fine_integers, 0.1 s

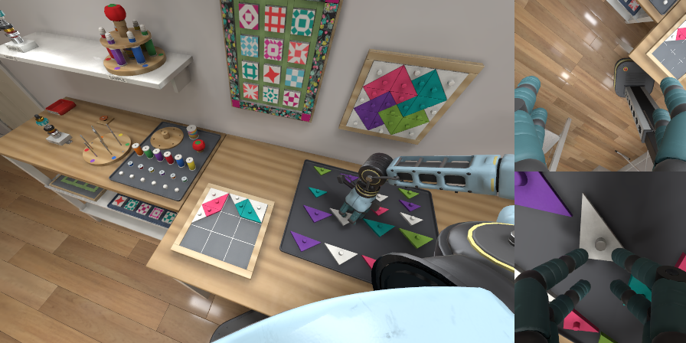R 297 -436 52, -10 -3 -99, 26 -97 0, 21, tips 18 -19 131, 19 19 131, -19 18 130, -19 -18 131. L 472 390 553, 0 0 -100, 0 -100 0, 112, tips 19 66 131, 19 -66 131, -19 -66 131, -19 66 131. Base. Head -21 52. Camera 123 -28 686, 57 -22 -79, -36 -93 0
29708,-43629,5233,30976,4102,-1605,2144,1848,-1899,13094,1857,1864,13090,-1857,1824,13048,-1857,-1839,13063,47182,39016,55288,-31409,10,35,11170,1857,6609,13105,1857,-6609,13104,-1857,-6609,13103,-1857,6612,13102,0,0,0,-3684,9082

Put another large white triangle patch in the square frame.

29609,-43585,3881,30978,4100,-1607,2130,1847,-1954,13097,1857,1909,13088,-1857,1770,13048,-1857,-1791,13064,47209,39011,55280,-31413,8,20,11170,1857,6609,13105,1857,-6609,13104,-1857,-6609,13103,-1857,6612,13102,-22,-7,-2,-3680,9080
